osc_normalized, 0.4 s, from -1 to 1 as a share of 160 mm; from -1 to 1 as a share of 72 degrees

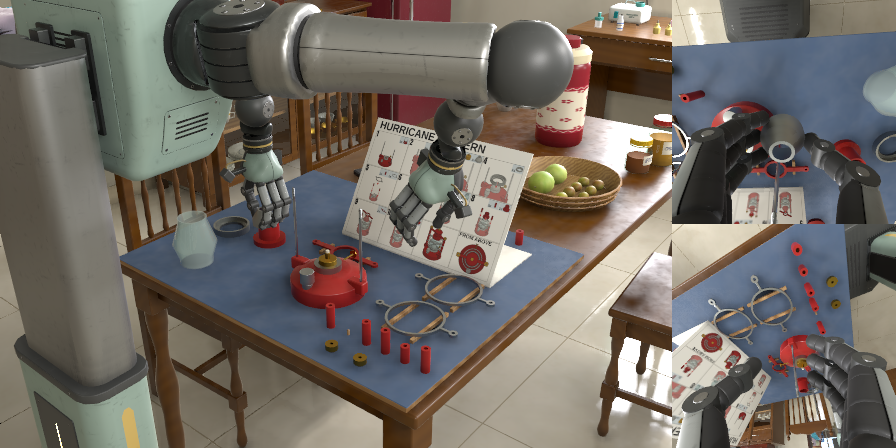R 426 -273 268, 13 35 -93, -94 35 0, 49, tips 0 -34 145, 23 32 147, 0 33 146, -23 33 147. L 392 105 190, -1 -2 -100, 13 99 -2, 43, tips 0 29 145, 23 -25 147, 0 -31 147, -23 -24 146. Base. Camera -565 -949 863, 67 60 -44, 65 -76 -3

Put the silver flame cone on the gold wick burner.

[-0.001, -0.003, 0.001, 0.000, 0.000, 0.000, 0.22, 0.000, 0.000, 0.000, 0.000, 0.000, 0.000, 0.000, 0.000, 0.000, 0.000, 0.000, 0.000, 0.371, -0.484, -0.079, -0.002, 0.003, 0.235, 0.55, 0.000, -0.001, 0.000, 0.000, 0.003, -0.007, 0.000, 0.006, 0.004, 0.000, -0.008, 0.000, 0.000, 0.000, 0.000]
